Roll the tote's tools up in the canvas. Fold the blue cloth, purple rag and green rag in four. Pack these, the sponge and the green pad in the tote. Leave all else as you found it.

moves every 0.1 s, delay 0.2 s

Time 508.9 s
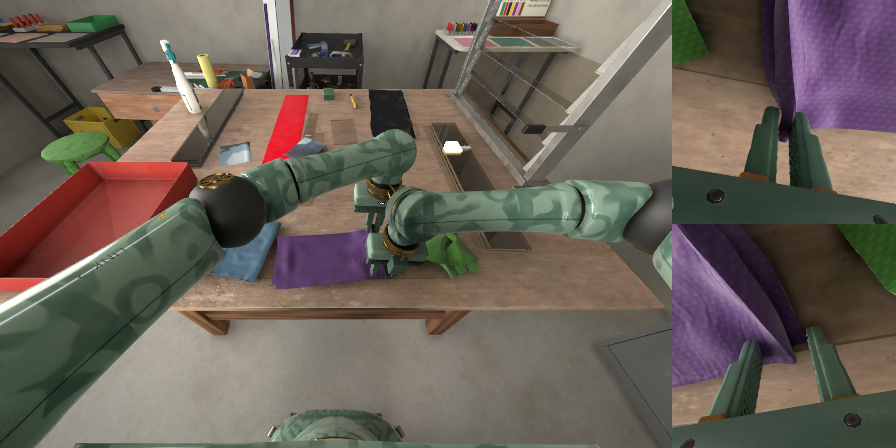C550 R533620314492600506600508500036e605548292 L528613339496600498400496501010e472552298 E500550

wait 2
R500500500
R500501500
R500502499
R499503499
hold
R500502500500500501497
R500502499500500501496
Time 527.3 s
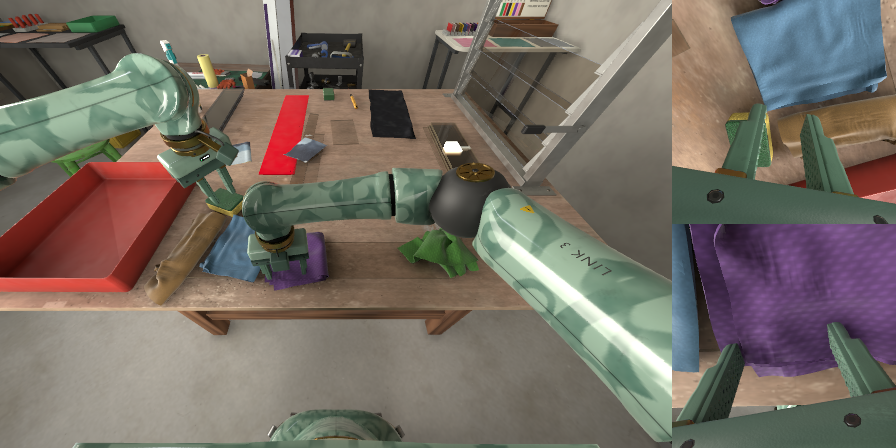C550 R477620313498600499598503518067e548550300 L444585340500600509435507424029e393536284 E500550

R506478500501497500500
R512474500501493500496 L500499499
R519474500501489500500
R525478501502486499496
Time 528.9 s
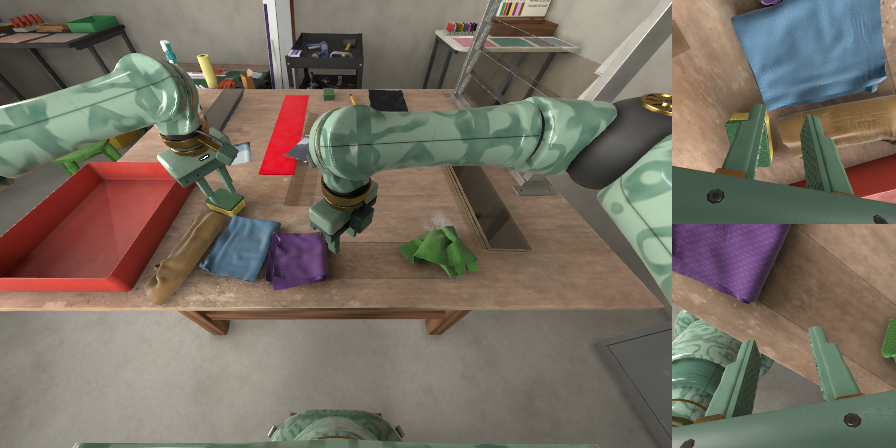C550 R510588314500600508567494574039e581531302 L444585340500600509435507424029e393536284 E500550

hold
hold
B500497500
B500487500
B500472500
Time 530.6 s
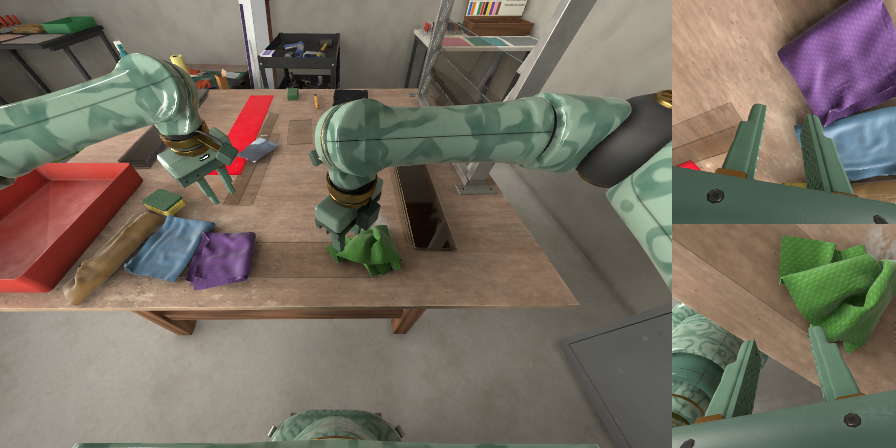C550 R511587314500600509565493576039e583530302 L444585340500600509435507424029e393536284 E500550

hold
hold
hold
hold
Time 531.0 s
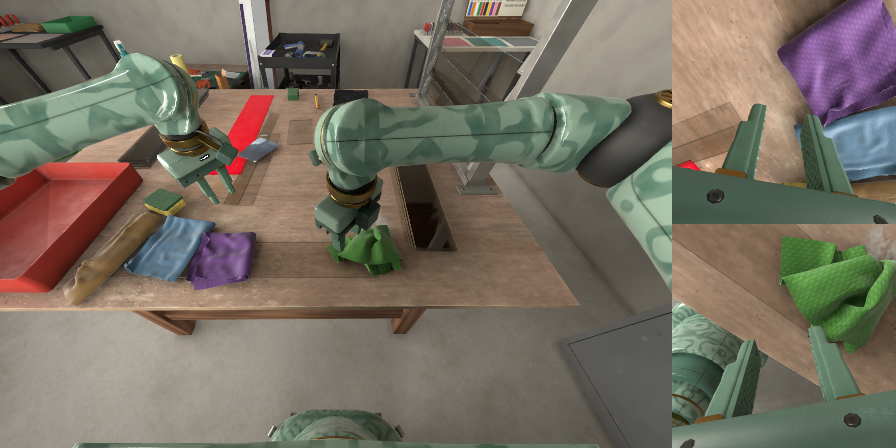C550 R511587314500600509565493576039e583530302 L444585340500600509435507424029e393536284 E500550

hold
R505501499499502502500 L507501498500501500500
R511502499499505504497 L515504497499502500500
R518503500498507507500 L525507496499503500500
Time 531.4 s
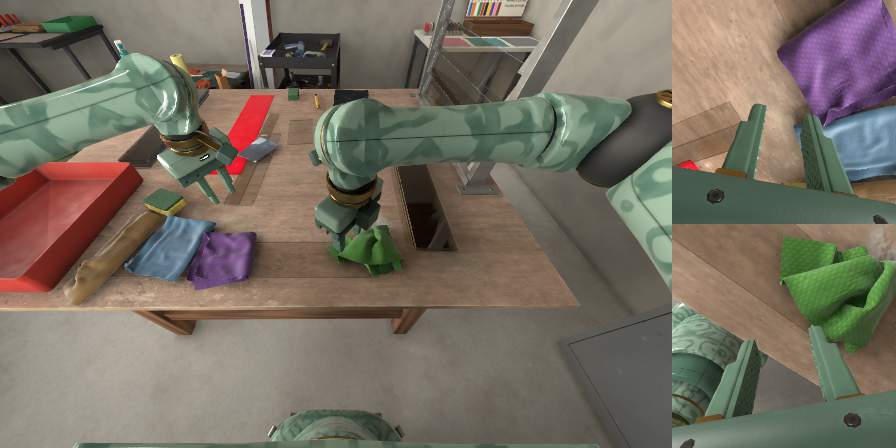C550 R511587314500600509565493576039e583530302 L444585340500600509435507424029e393536284 E500550

R522503500497509508496 L531508495499504500500
R524504500496510509500 L534509494499505500500
R524504500497511509500 L534509494498505501497
R525505500497511510500 L534509495498505501500
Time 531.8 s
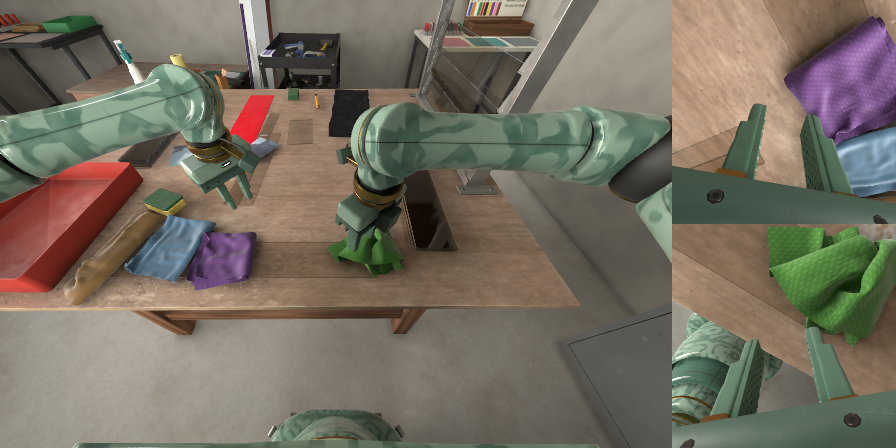C550 R519589314491599506573503568034e593534299 L455588338500600507431506427029e398537288 E500550

R525504500497510510496 L535509495499505500500
R524505500496510509500 L534510494499505500500
R523505500496510509500 L533510493499505500500
R521507500496510510500 L531510494499504499500
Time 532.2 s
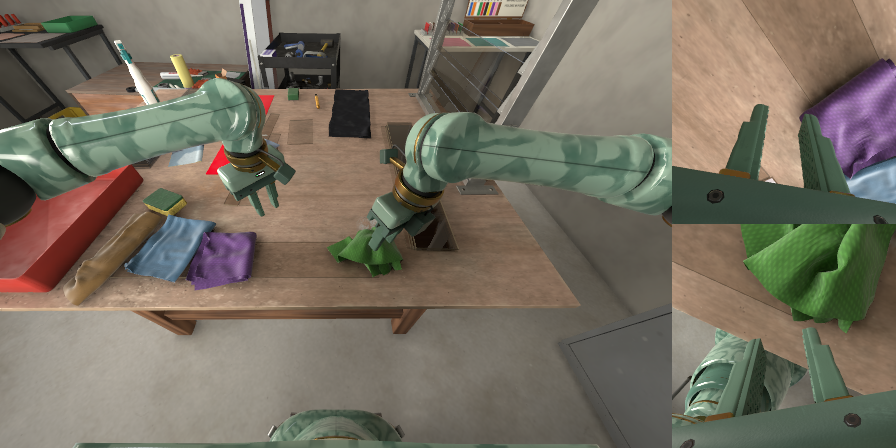C550 R530591315476597504582518554030e612540289 L471593336499600505426503433026e410539295 E500550

R519508500495511511497 L529511495499504499500
R516509500494511511500 L526512495499505499500
R514510501493510511500 L525512494500505499500
R513511501493510512500 L524512494500505499500
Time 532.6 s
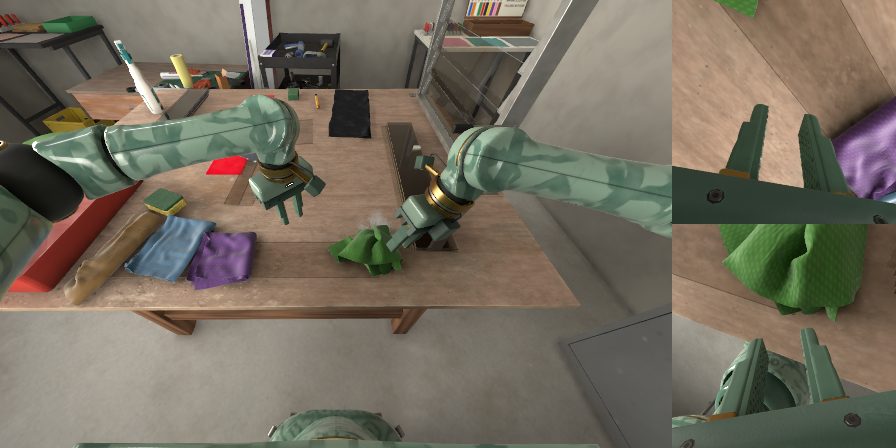C550 R538595315462592502585534540027e623546279 L483598334500600503422502438026e419542299 E500550

R513511502493510512497 L524512494500505499500
R514511502493510512500 L523513494500504499500
R513511502493510511500 L523513495500504499500
R512512501493511511500 L522513494500505499500
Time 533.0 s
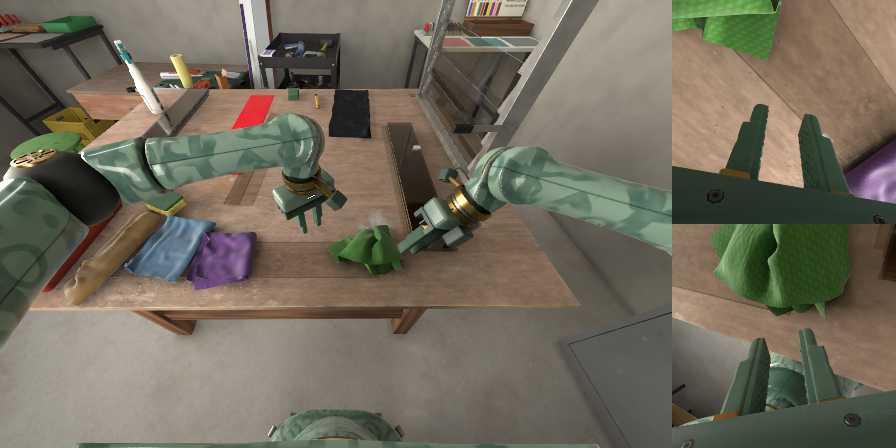C550 R543599316449586499583550526024e628549272 L492602332502600503418503443026e424545301 E500550

R509513501493510512500 L520513495500505499500
R507517501494509511500 L516517495
R505522501495507508497 L512521497500502500500
R501522500496505506497 L507520498
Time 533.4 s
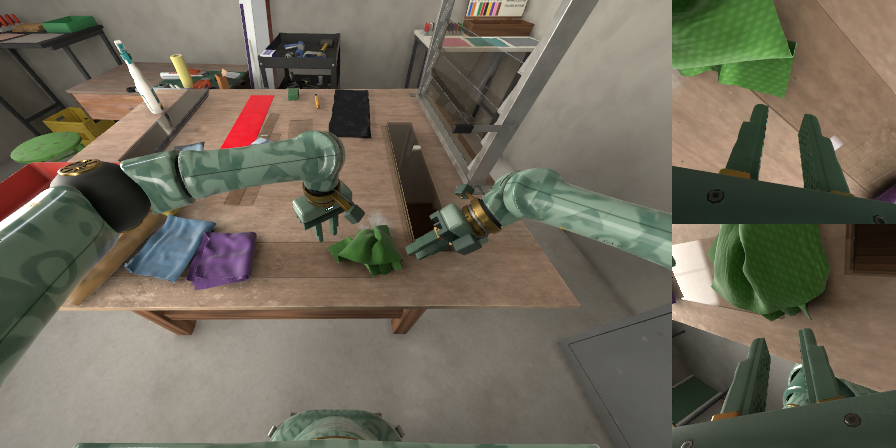C550 R548604316435576499576565508024e632553265 L500608330503600502414503448026e431550302 E500550

R498517499497503504497 L502516500
R498510499 L500509500
hold
hold
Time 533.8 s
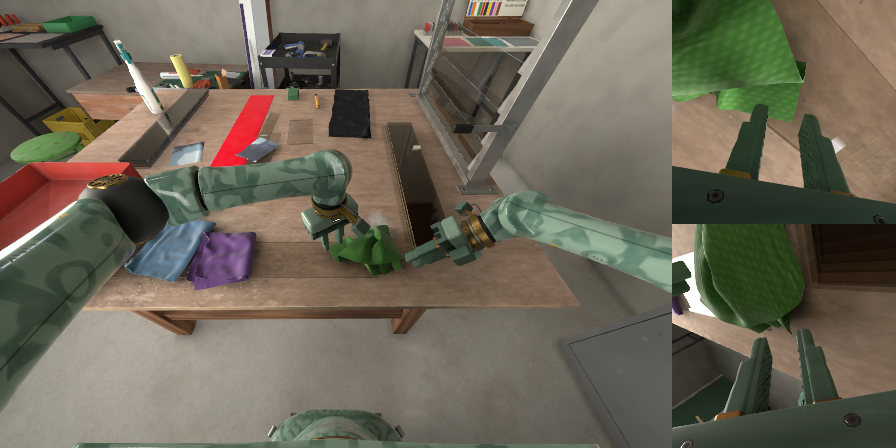C550 R548613316429571500571571500021e632558262 L503617329502600502414503449026e435555301 E500550

hold
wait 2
R500499500500500500508 L500502499
R500499500500500500516 L500505499
L500507500
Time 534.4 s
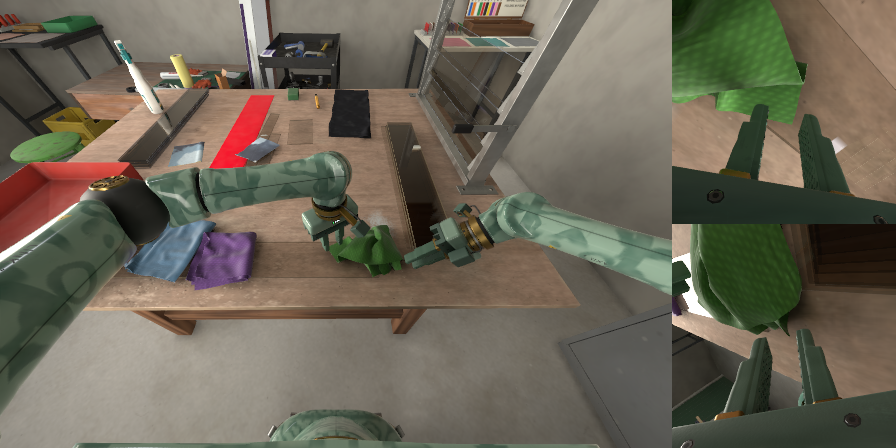C550 R549613317429571500571571500021e632558262 L503617329502600502414503449026e435555301 E500550

R499498499500500500508 L500507500
L500507499
L500506499
R500499500 L500504500
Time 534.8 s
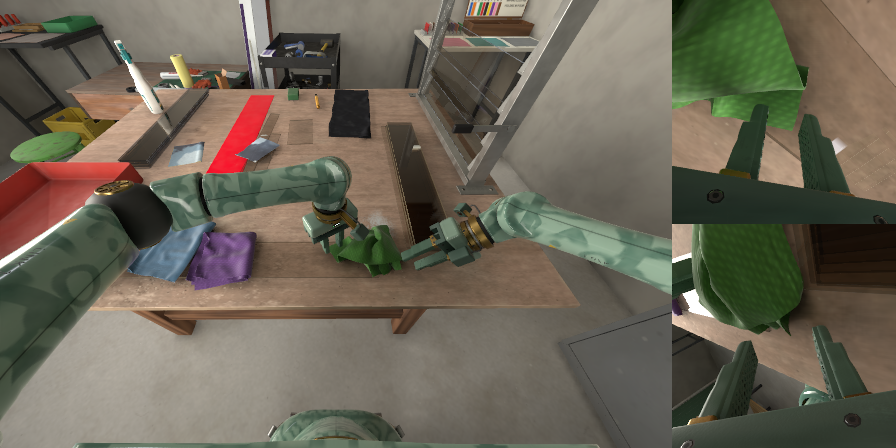C550 R548613316429571500571571500045e632558262 L503620329502600502414503449026e435557300 E500550

hold
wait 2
L500500499
L500501499
L500502499
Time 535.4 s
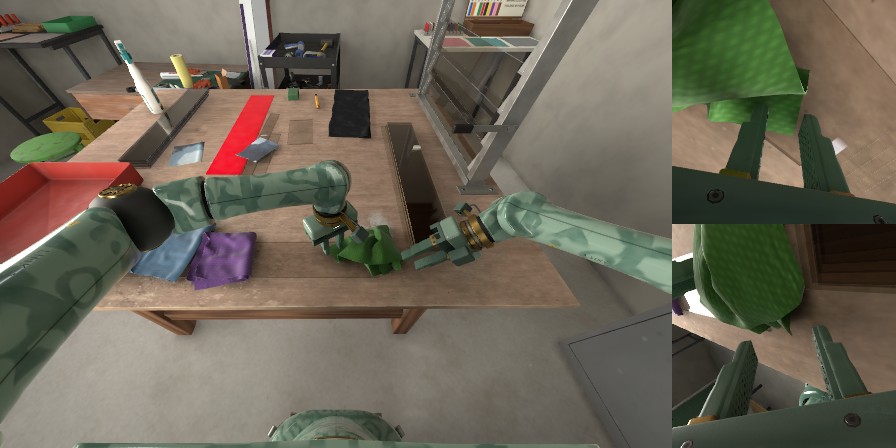C550 R548612317429571500571571500045e632558262 L503621330502600502414503449026e436558300 E500550

L500502500
L500502500
L500503500
L499502499500500500496
L498502499
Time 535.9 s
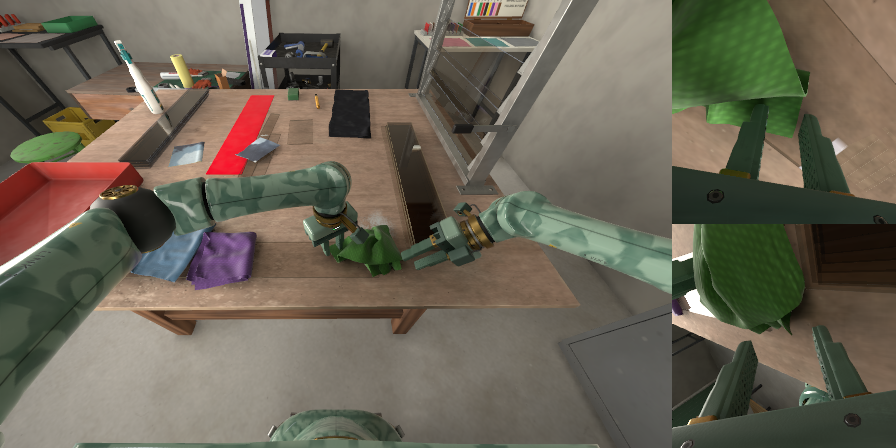C550 R548612317429571500571571500045e632558262 L503622330503600502414503449026e436559300 E500550

L498502499500500500495
L497502498
L497502498500500500492
L496502498
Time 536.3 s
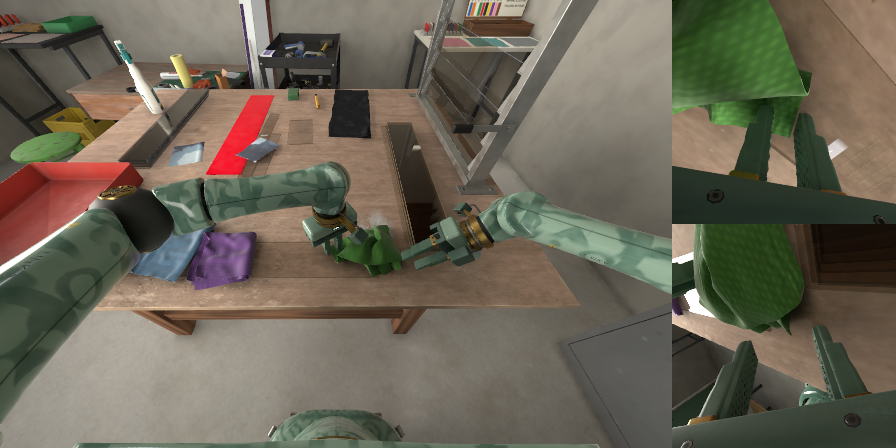C550 R548612317429571500571571500045e632558262 L503622329503600502414504449019e435559300 E500550

L497502498499500500497
L496503498
L497503498500500501496
L496502498
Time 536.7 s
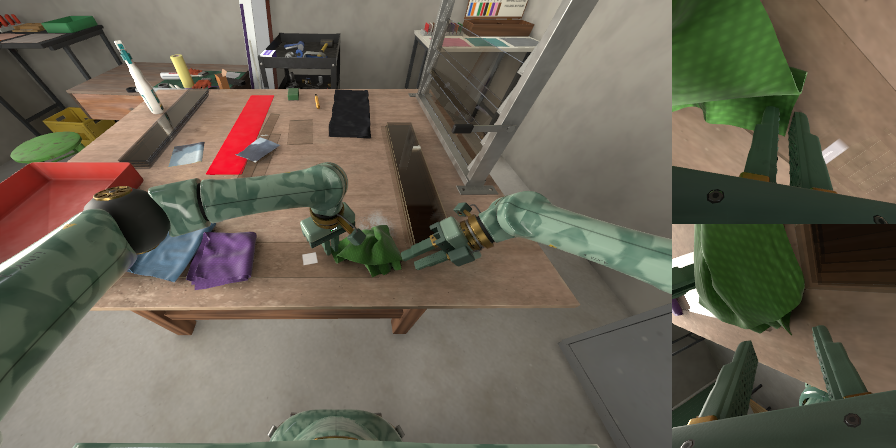C550 R548612317429571500571571500045e632558262 L502622329504600502414504449010e434559300 E500550

hold
hold
hold
hold
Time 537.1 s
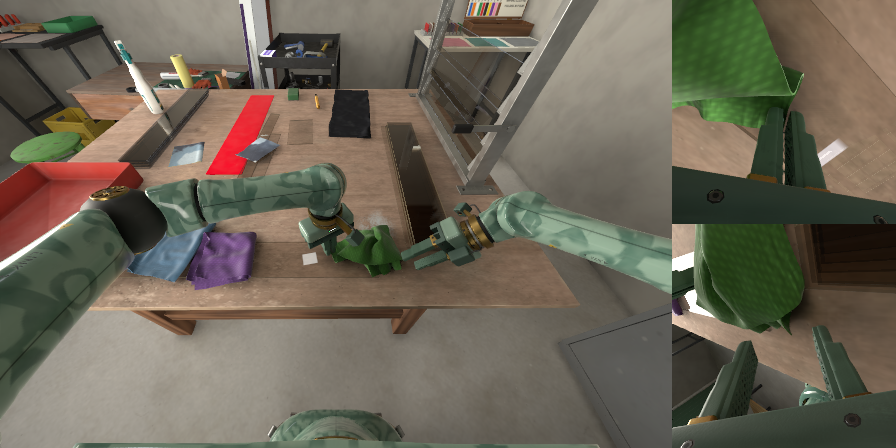C550 R548612317429571500571571500045e632558262 L501622328503600502414504449004e433559300 E500550

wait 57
R500499500500500500497 L498496499
R500498500500500500494 L497490499
R500496499501500500500 L494483499500499500500
R500495499502499500500 L491480498500497501495
R500495499503496499500 L487483498500492502500
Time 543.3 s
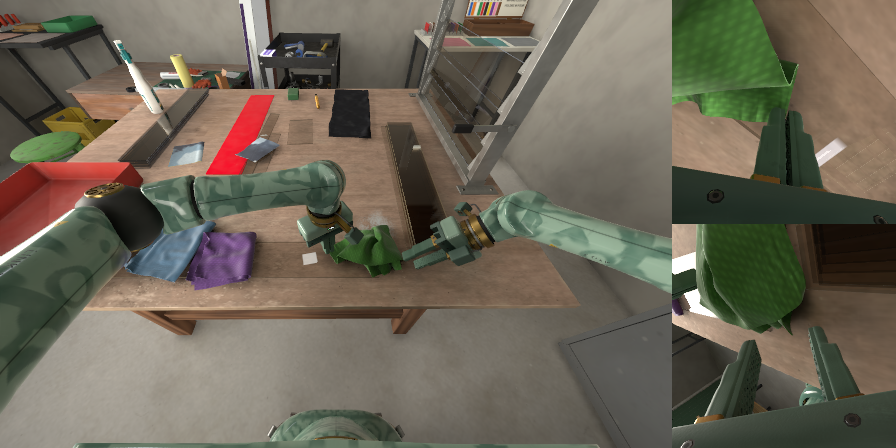C550 R548612317429571500571571500039e632558262 L500619328503600502414503449001e432558300 E500550

R500497500503496498500 L491491498500493502500
L496497499500496501500
hold
hold
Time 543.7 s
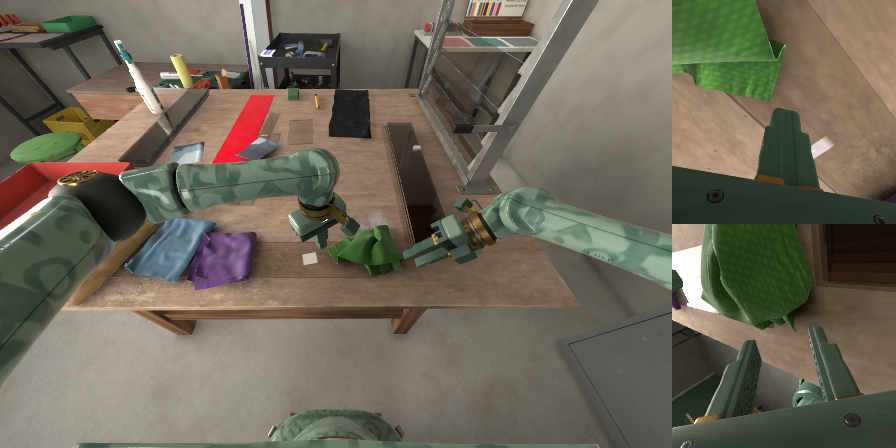C550 R549610317431572500572569505039e632557262 L496614327501600502418502442000e429553300 E500550

L503500500500501500510
L506501501500502500521
L509502502499504500500
L512502503499505501513
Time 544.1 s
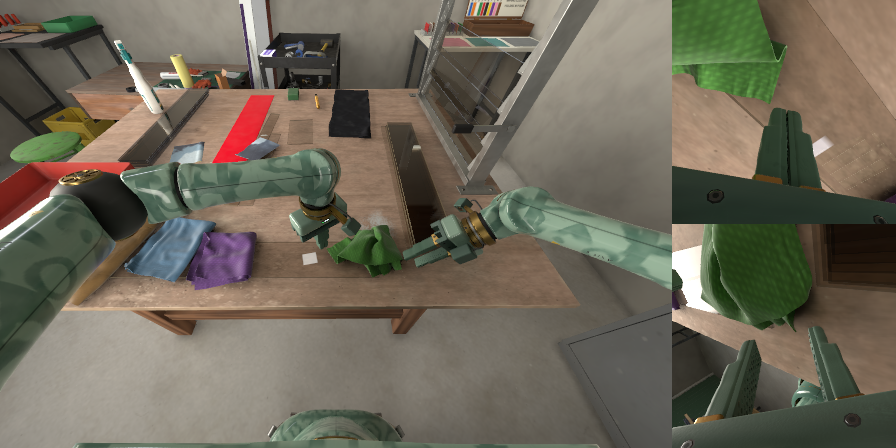C550 R549610317431572500572569505039e632557262 L497614327501600502418502443016e429553301 E500550

L513503503499505501500
L512504502499504500500
L507506501
L503506501
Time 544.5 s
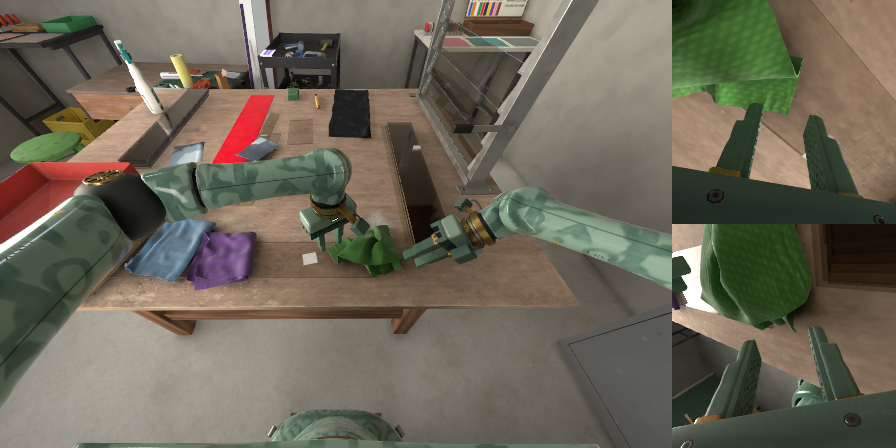C550 R548611317431572500572569505039e632557262 L502615329500600501414500448034e435553301 E500550

L500504500500500500500
hold
hold
hold
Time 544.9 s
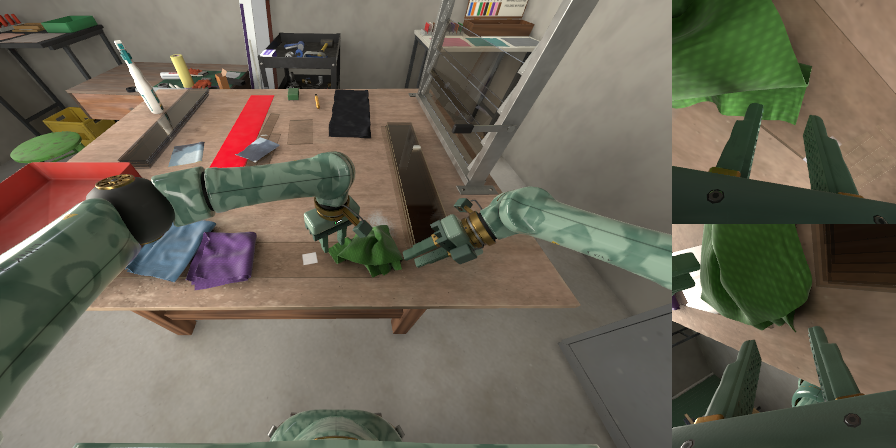C550 R548611317431572500572569505039e632557262 L503617329500600500414500449034e437555301 E500550

L500503500
L500507500
L500509499
L500509499
hold
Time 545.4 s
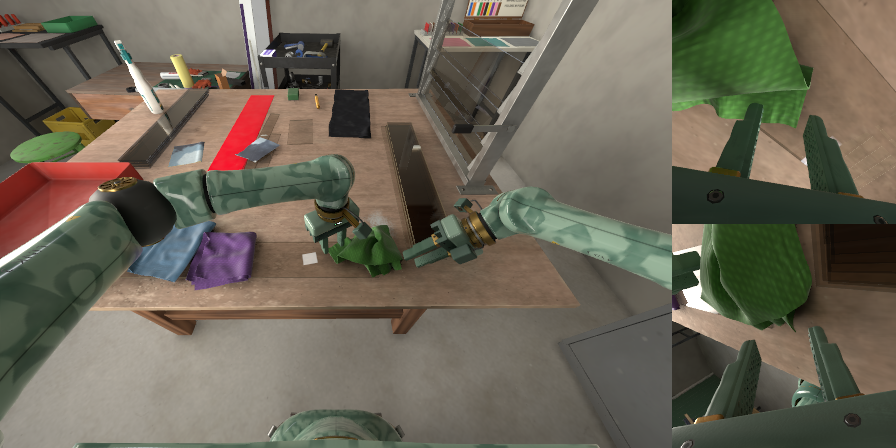C550 R549611317431572500572569505039e632557262 L503619329500600500414500449034e437556301 E500550

hold
hold
L500500500
L500501500
L500503499
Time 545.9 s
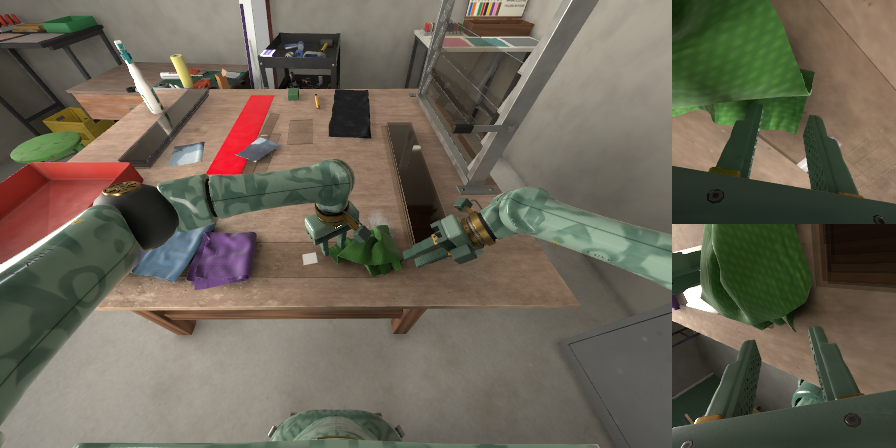C550 R549611317431572500572569505039e632557262 L503621329500600500414500449034e437558301 E500550

L500504499
L500504499
hold
L499504499
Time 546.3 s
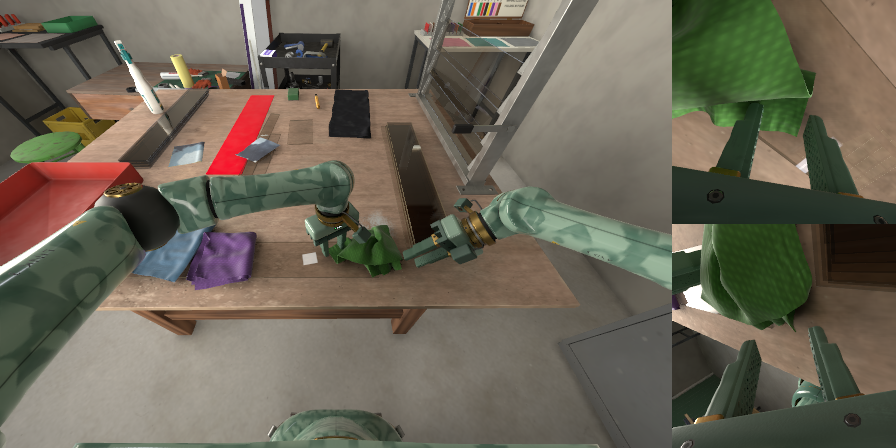C550 R549611317431572500572569505039e632557262 L503622329500600500414500449034e438558301 E500550

hold
L499504499500500501494
L498504499
L497504498499500501493
L496504497
L495504497499500501490
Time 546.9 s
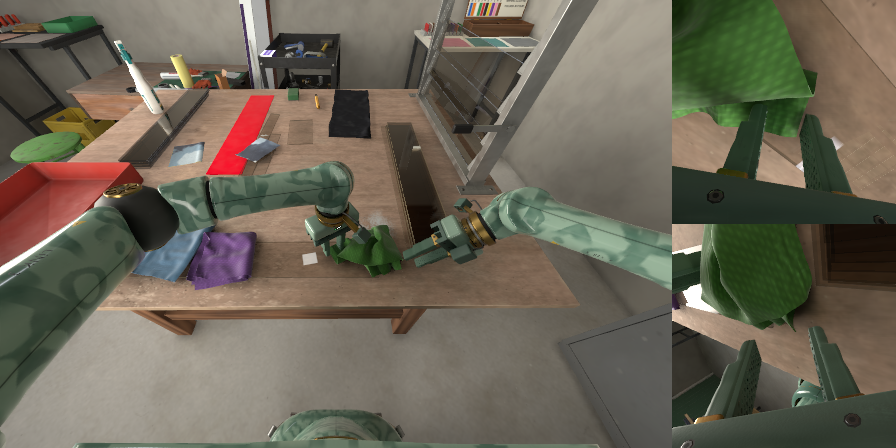C550 R548611317431572500572569505039e632557262 L503622329501600501414501449028e437558301 E500550

L495504497500500501490
L495504498500500501497
L495504498
L495504497499500501496
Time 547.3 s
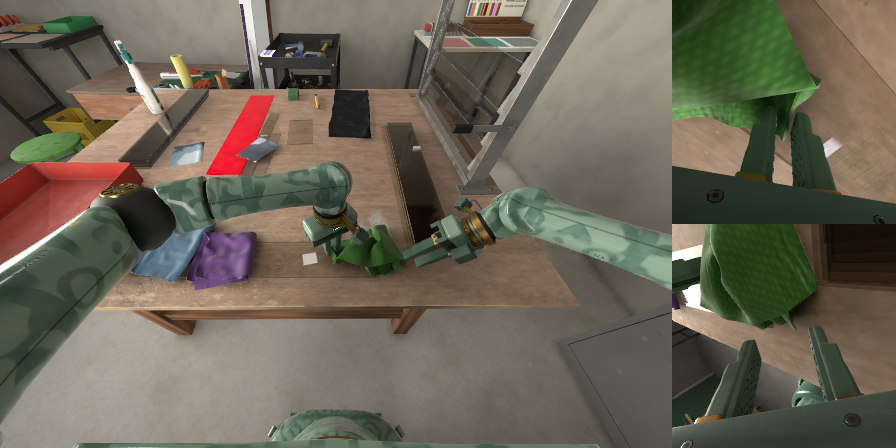C550 R548611317431572500572569505039e632557262 L502622329501600501414501449014e436558300 E500550

L495504497
L496504498
L496504498
hold
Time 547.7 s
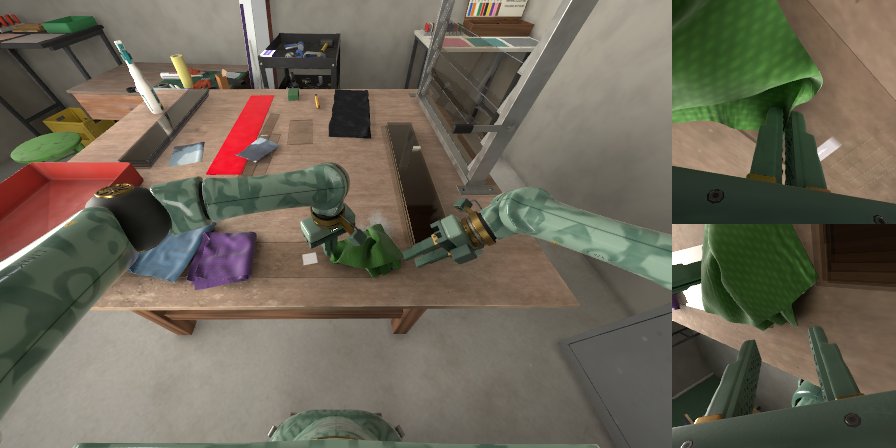C550 R548611317431572500572569505039e632557262 L501622328500600500414501449005e435558300 E500550

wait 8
L498503499
hold
L498504499
hold
hold
hold
hold
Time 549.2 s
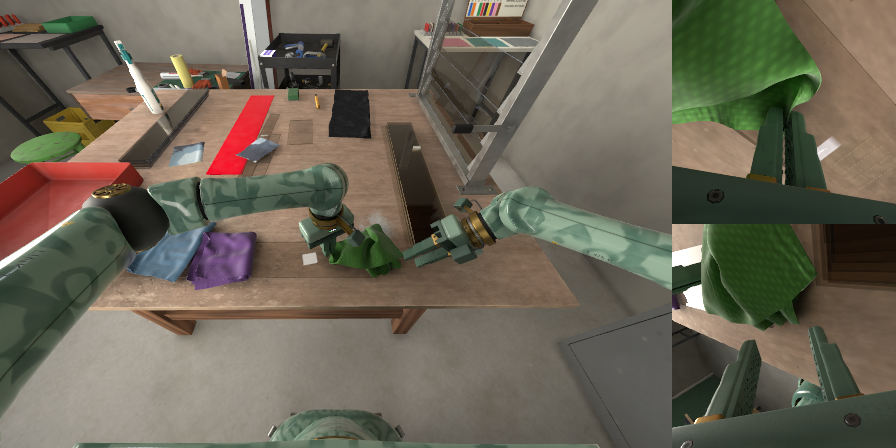C550 R548611317431572500572569505039e632557262 L500622327500600500414500449005e434558300 E500550

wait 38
R500499500500500500494 L498499500
L498493499
R500497500501500500506 L497485499500499500495
R500496499501499499505 L495480499500497500500
R500497499503497498500 L489482498501492502500
R500498500504495498504 L484486497501487504500
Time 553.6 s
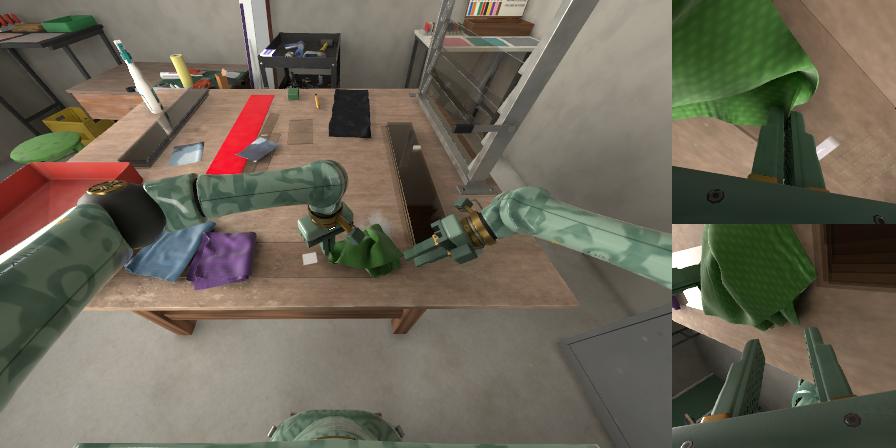C550 R549610317431572500572569506033e632556262 L499618327500600500415500448003e432555301 E500550

R500498500505494498500 L480490496501484504500
R500497500506493497500 L479490496501483504500
R500497499506493497500 L478491496500483504500
R501497499506494497500 L478491496500483504500
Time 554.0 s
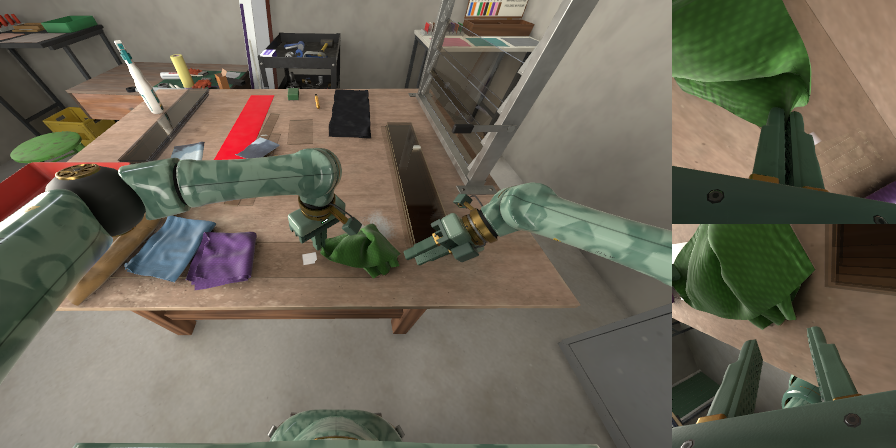C550 R549609317433574500573566515037e632556263 L493612326495600502426498433003e427549301 E500550

R500497500505494497500 L478491496501483504500
R500497500506494497497 L478491496501483504500
R499496500506493497500 L478493496501484504500
R499496500506492496500 L478494496501484504500
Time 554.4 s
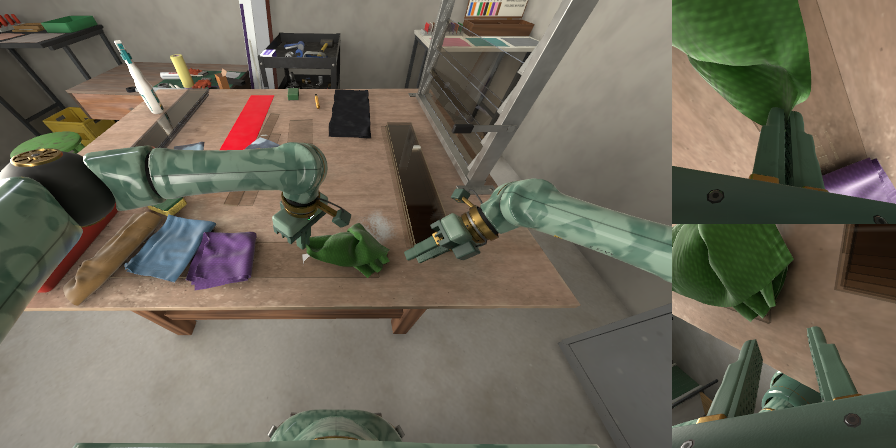C550 R549608317436577500574561527035e632556264 L484608324490599501445495417003e421543300 E500550

R498495500507490495500 L477496496501485505500
R498495499508488494500 L477497497502487505500
R497494499509486494500 L476499497503488505500
R497493500509486494496 L476499496503488504500
